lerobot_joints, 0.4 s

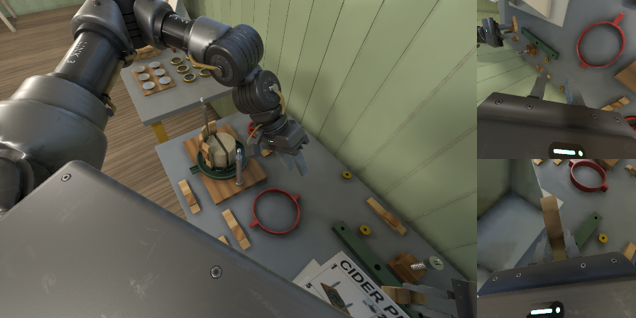R joints 69 82 -102 124 -38 19 11, 302 -310 129, -5 72 -69, 91 32 27, 27. L joints 99 32 -100 126 -44 2 -14, 412 33 267, -4 -60 -80, 32 75 -58, 34. Torso joints 739. Base. Camera 114 34 684, 50 27 -82, 47 -88 0
{"right_j1.pos": 69.0, "right_j2.pos": 82.3, "right_j3.pos": -102.3, "right_j4.pos": 124.4, "right_j5.pos": -38.4, "right_j6.pos": 18.9, "right_j7.pos": 11.2, "right_grip.pos": 25, "left_j1.pos": 98.8, "left_j2.pos": 32.1, "left_j3.pos": -100.4, "left_j4.pos": 126.5, "left_j5.pos": -44.2, "left_j6.pos": 2.0, "left_j7.pos": -13.7, "left_grip.pos": 31, "t1.pos": 738.9, "forward.pos": 0.0, "left.pos": 0.0, "turn_left.pos": 0.0}

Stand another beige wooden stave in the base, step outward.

{"right_j1.pos": 64.1, "right_j2.pos": 70.5, "right_j3.pos": -103.4, "right_j4.pos": 127.4, "right_j5.pos": -17.2, "right_j6.pos": 9.7, "right_j7.pos": 29.9, "right_grip.pos": 0, "left_j1.pos": 97.9, "left_j2.pos": 31.5, "left_j3.pos": -99.9, "left_j4.pos": 126.8, "left_j5.pos": -43.4, "left_j6.pos": 0.0, "left_j7.pos": -11.2, "left_grip.pos": 31, "t1.pos": 738.1, "forward.pos": 0.0, "left.pos": 0.0, "turn_left.pos": 0.0}
